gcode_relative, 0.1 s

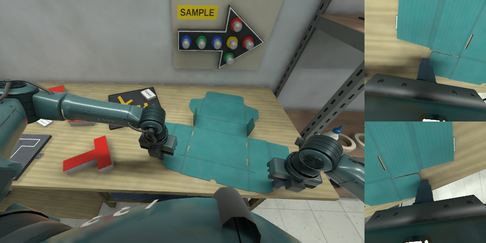R 373 -221 18, 8 -1 -100, 0 -100 1, 0. L 374 170 18, 8 2 -100, 0 -100 -2, 0. Base. Head 15 46. Camera 107 21 508, 67 18 -72, 26 -97 0

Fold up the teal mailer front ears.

T1 G91 G1 X-0.3 Y2.9 Z8.9
T2 G91 G1 X0.1 Y-2.6 Z8.8
